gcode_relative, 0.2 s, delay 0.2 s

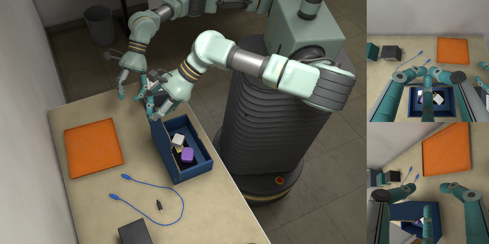R 666 185 177, 30 64 -71, -32 -63 -71, 51, tips 0 -33 147, 29 17 147, -29 17 147. L 568 374 308, 63 23 -74, 64 -69 33, 4, tips 0 10 146, 9 -5 146, -9 -5 146. Base. Camera 529 888 978, -5 -58 -81, -100 7 1

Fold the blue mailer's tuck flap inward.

T1 G91 G1 X0.4 Y0.5 Z-0.3 A0.0 B0.0 C0.0 S50.8
T2 G91 G1 X-18.6 Y-6.0 Z-12.3 A0.0 B0.0 C0.0 S4.5
